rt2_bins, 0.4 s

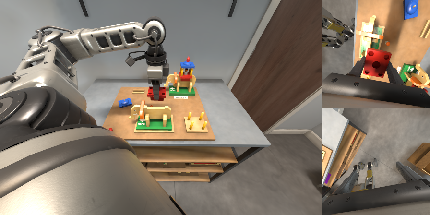R 368 -285 1159, 0 0 -100, 0 -100 0, 110. L 349 323 1049, 1 0 -100, 75 66 1, 57. Base. Head 44 45. Camera 98 56 1319, 51 49 -71, 69 -72 0

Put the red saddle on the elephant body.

0 128 128 128 128 128 128 0 111 116 116 128 128 132 145 128 128 128 128 128
